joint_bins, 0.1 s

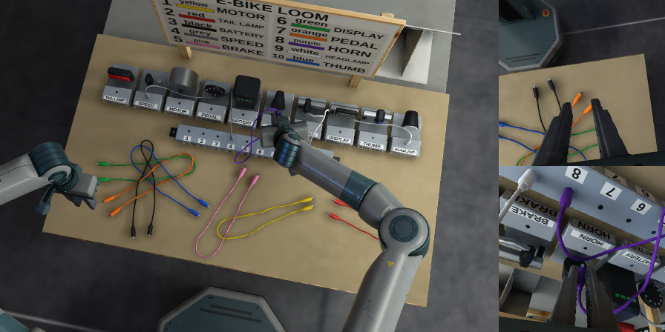R joints 86 21 -109 82 53 -46 65, 805 -47 917, 57 19 -80, -31 95 0, 12. L joints 116 68 -122 120 102 -84 48, 448 399 1031, -18 -1 -98, 0 100 -1, 29. Torso joints 775. Base. Camera 340 -67 2308, 22 5 -98, 19 -98 -1

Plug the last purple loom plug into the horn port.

126 127 128 127 126 129 129 1 127 128 128 128 127 129 128 57 129 128 128 128
